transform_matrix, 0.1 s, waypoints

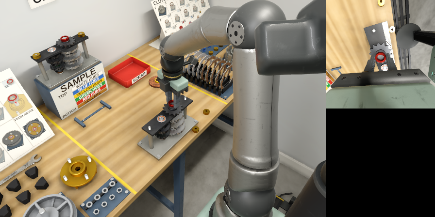R 431 -179 156, 0 0 -100, -99 17 0, 31. Base. Camera -32 361 816, 49 -52 -70, -75 -66 -3
matrix: -0.169 -0.986 -0.003 0.431 -0.986 0.169 0.002 -0.179 -0.002 0.003 -1.000 0.156; gripper: 0.031
base: 0.000 0.000 0.000

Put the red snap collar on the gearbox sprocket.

matrix: -0.169 -0.986 -0.001 0.431 -0.986 0.169 0.001 -0.179 -0.001 0.002 -1.000 0.148; gripper: 0.020
